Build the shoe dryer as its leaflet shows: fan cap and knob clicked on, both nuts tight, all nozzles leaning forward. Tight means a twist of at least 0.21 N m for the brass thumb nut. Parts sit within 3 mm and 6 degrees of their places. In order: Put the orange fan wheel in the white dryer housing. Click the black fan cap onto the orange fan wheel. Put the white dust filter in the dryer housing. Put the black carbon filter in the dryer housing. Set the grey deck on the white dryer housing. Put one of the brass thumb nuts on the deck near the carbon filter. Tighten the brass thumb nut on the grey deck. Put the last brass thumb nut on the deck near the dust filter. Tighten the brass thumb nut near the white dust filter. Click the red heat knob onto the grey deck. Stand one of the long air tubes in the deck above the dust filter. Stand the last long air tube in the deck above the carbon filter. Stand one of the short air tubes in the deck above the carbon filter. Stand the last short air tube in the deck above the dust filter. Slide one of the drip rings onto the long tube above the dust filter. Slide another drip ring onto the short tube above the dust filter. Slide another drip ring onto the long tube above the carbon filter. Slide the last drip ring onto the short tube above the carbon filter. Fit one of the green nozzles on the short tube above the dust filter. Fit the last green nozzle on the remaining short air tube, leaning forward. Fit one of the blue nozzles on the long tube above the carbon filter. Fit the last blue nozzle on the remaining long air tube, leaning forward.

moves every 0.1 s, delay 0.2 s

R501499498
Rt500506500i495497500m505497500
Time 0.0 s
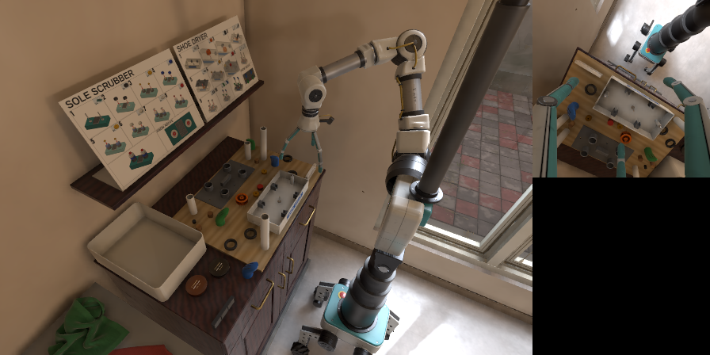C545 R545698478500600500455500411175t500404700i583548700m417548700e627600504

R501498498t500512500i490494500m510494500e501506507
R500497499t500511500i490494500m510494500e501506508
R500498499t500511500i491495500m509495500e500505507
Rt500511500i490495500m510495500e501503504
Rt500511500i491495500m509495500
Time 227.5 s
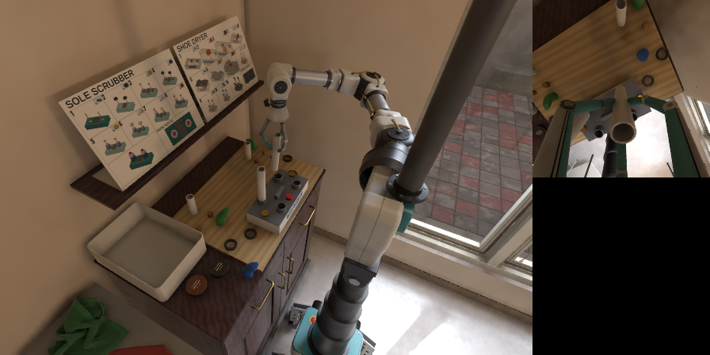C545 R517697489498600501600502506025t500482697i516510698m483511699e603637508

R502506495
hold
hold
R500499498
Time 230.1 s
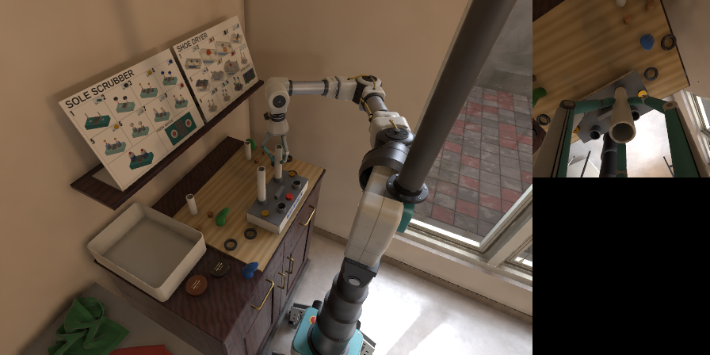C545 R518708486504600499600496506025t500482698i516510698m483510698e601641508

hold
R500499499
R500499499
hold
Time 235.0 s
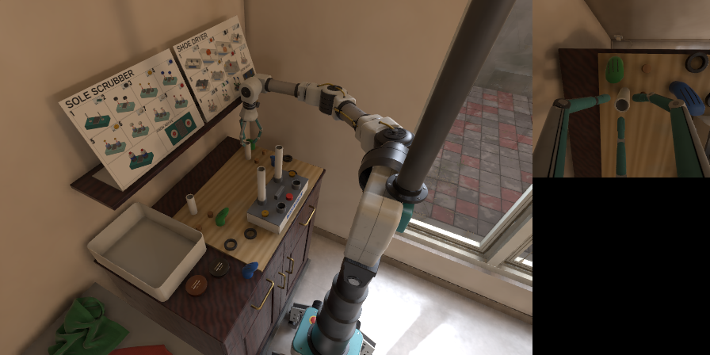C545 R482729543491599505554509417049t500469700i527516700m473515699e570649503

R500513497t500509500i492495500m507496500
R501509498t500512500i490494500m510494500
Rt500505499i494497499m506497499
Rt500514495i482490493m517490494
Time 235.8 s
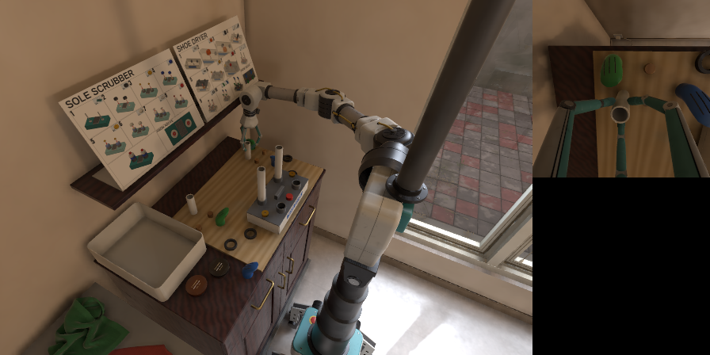C545 R482737543491599505554509417025t500482698i516510698m482510698e570653502

Rt500527490
hold
R500497498
R501489497
R504480495
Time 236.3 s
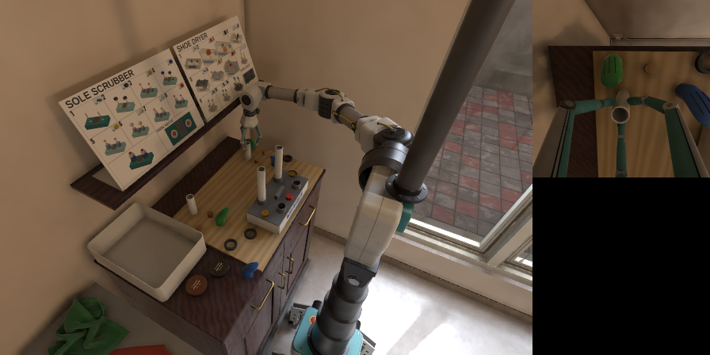C545 R482737543491599505554509417025t500482698i516509698m482510698e570653502

R514469489
R525463480499500501500
R536460473
R543461467
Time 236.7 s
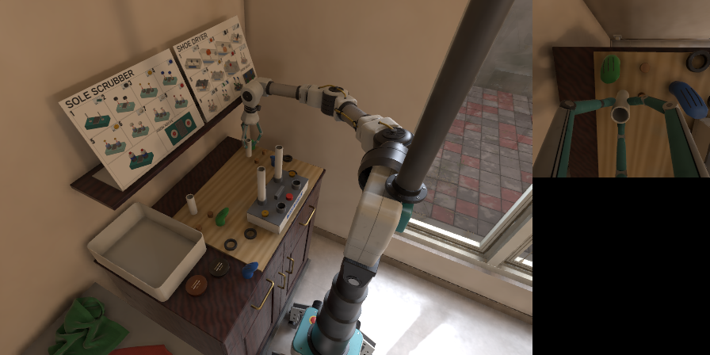C545 R484730541491599505554509417025t500482698i516509698m482510698e573651504

R547464464498499500500
R549468462
R550472461497499500500
R551476460
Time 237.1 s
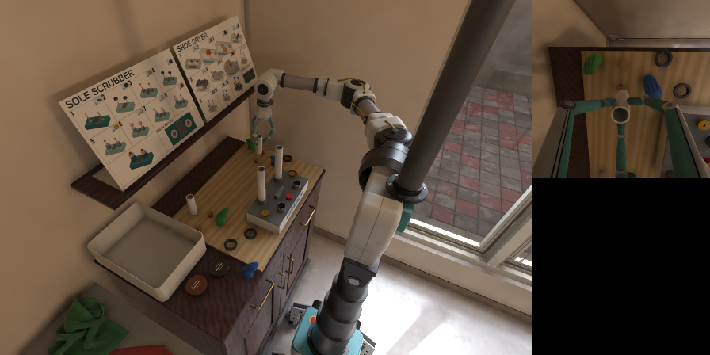C545 R502716529489599504555509417025t500482698i516509698m482510698e597644508

R553480459497499499500
R554484458
R551488455i466480484m536477482
R546491450
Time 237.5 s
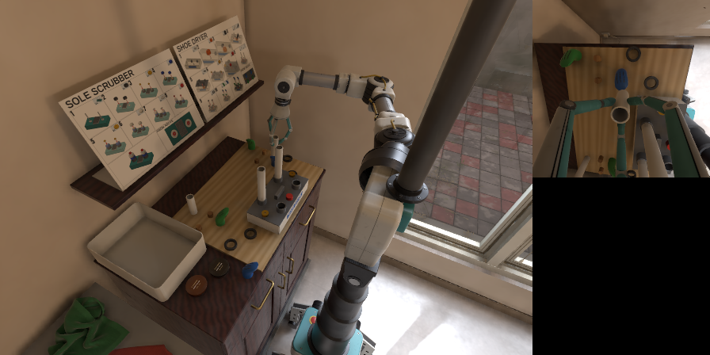C545 R521708515489599502555508417025t500482698i516509698m482510698e617641506

R537495443
R527498439499500498500
R518501439500501497500
R511504443501501497500
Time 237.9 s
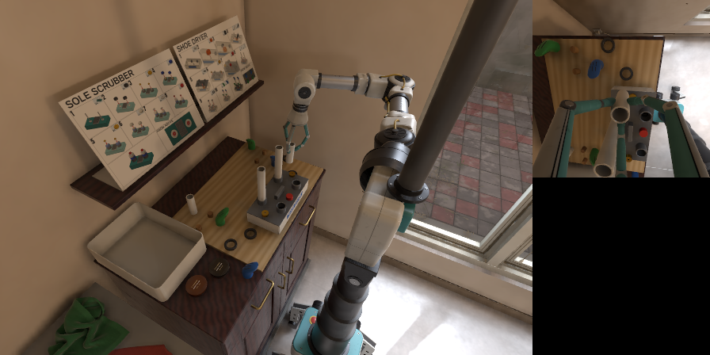C545 R534706498489599502556508417025t500482698i516509698m482510698e629638502

R507507451501501497500
R505508462
R503509476
R501509487500500499500
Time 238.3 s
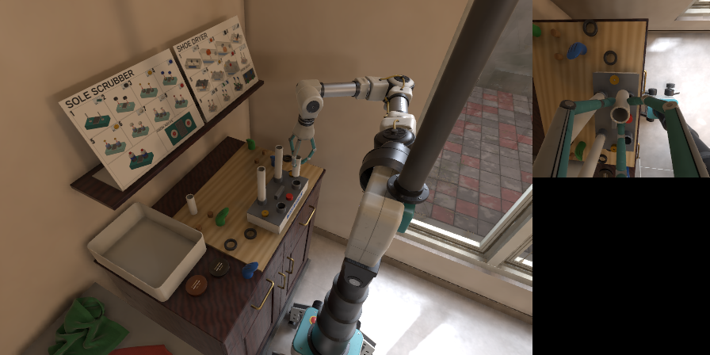C545 R539709478493600504554507416025t500482698i516509698m482510698e628639503

R501507494
hold
R500500498499500500500
hold
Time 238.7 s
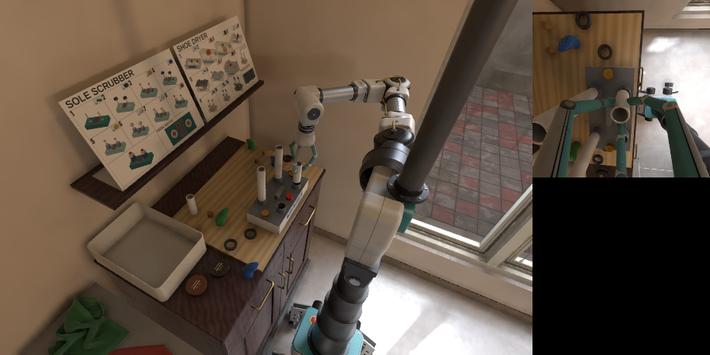C545 R539712475493600504555507416025t500482698i516509698m482510698e626640503

hold
hold
R501500499
R501502500499500500500
R501504500498500500500
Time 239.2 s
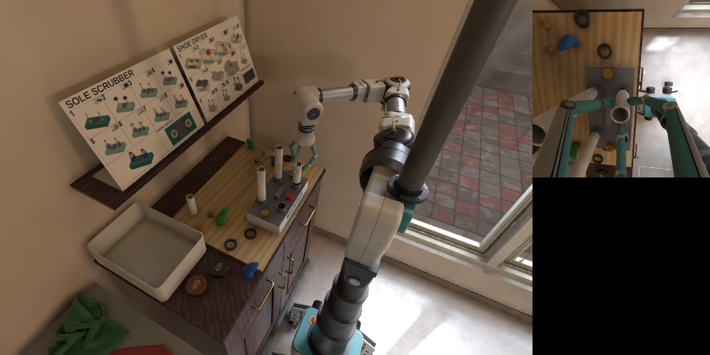C545 R539712475493600503555506416025t500482698i516509698m482510698e626640503

R500504499
R500504499
R500504498
R500505498
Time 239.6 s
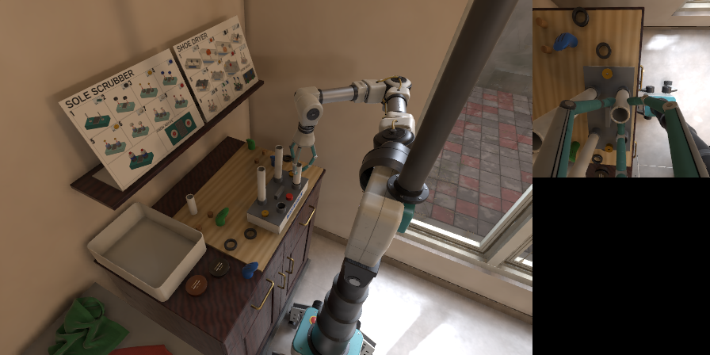C545 R539713475493600501555504416025t500482698i516509698m482510698e627640503

R501505498
R501505498t499526490m537477481
R500505499
R500505499
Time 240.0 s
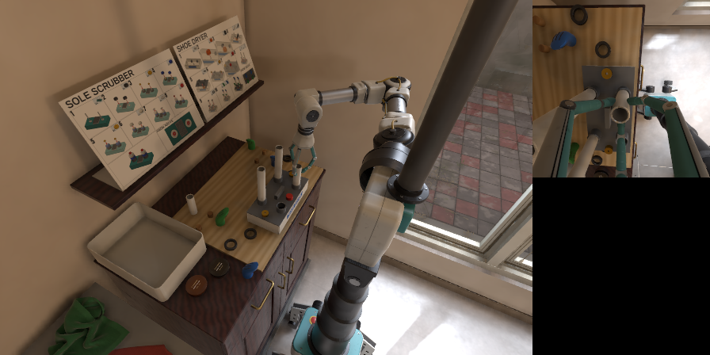C545 R539716475493600501555504416025t500482698i516509698m482510698e627640503

R500505498
R500505498
R500505498
R500505498
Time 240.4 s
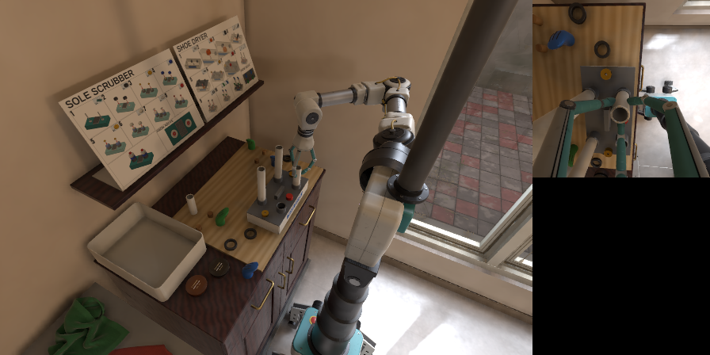C545 R539718475493600501555504416025t500482698i516509698m482510698e627640503

R501505498
R501505498
R500505499
R500504499
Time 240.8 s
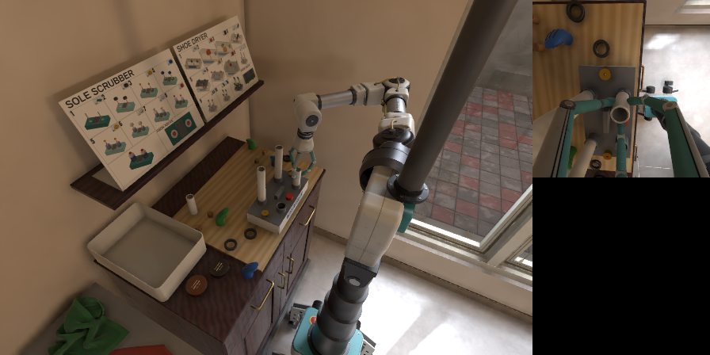C545 R539720475494600501555504416025t500482698i516509698m482510698e627641503

hold
R500499499
hold
hold
